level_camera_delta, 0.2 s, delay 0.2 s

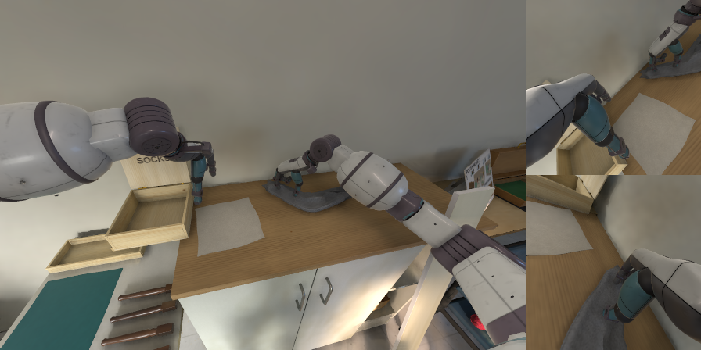R 100 504 623, -1 100 1, -82 -2 57, 37, tips 21 18 153, 21 97 155, 9 54 93. L -173 348 457, 0 100 1, -10 1 -99, 76, tips 21 7 153, 21 -124 155, 9 -54 93. Camera 538, 0 57 82, 100 0 0

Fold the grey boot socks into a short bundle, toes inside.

R500516500500500500501t500500500i500500500m500500500 L500500500500500500499t500500500i500500500m500500500
